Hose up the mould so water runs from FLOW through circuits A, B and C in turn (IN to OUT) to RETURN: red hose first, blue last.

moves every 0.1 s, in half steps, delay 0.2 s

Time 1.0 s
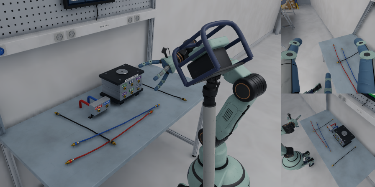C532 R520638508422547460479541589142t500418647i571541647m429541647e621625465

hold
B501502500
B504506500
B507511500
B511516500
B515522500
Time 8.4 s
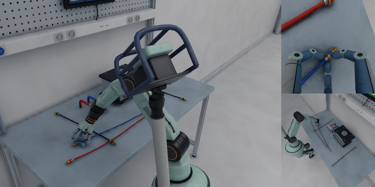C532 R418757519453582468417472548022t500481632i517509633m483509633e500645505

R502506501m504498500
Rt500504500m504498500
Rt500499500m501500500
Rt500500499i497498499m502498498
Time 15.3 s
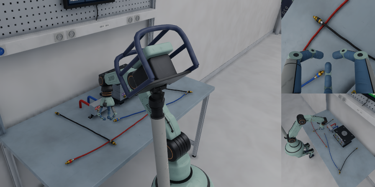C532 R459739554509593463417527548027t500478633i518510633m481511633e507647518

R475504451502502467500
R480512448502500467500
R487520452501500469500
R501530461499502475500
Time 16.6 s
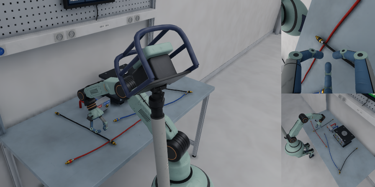C532 R456747535544582464436557552027t500478633i519511633m481511633e491657513

R515532486502498501500
R514526489502496501500t500506500i495497500m505497500
R508516494
R501508498
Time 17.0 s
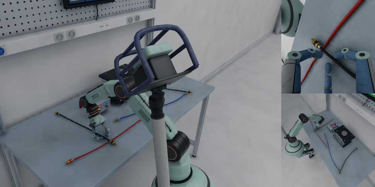C532 R459756531545582464436557551032t500476633i521512633m480512633e491658513

R500506500t500504500i495498500m505498500
R500506500i495499500m505498500
Rt500504500i495499500m505498500
R500506500t500505499i495499500m505498500
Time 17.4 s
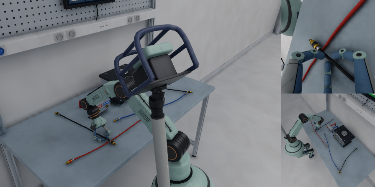C532 R460758531545582465435557551019t500483633i516508632m484508633e491657513

Rt500505499i495499500m505498500
Rt500500499i496499500m505498500
Ri495499500m505498500
R500504500i495499500m506498500
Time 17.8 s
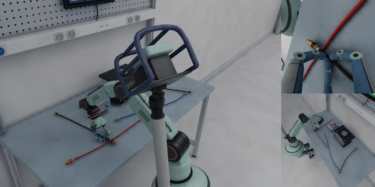C532 R460758531545582465435557551009t500485634i511505632m490505633e491658513

R502498501i494499500
R502492501t500503499i496500498m504500497
R501480498t500505498i493498495m507498494
R500472500t500507497i490497492m510496492
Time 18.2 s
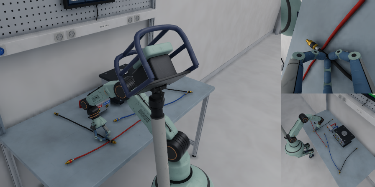C532 R460758531545582465435557551008t500485633i511504634m492503635e491658513

R500480500t500504501i497501499m503501499
Rt500503502m503501499
Rt500503502
Rt500504500
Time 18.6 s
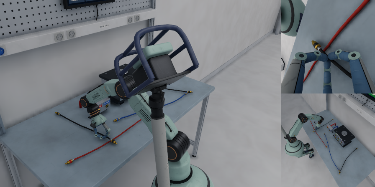C532 R460754531545582465435557551003t500491631i511503633m491502634e492656512

Rt500505500
Rt500505500
Rt500505500
Rt500502498i494497496m506497496
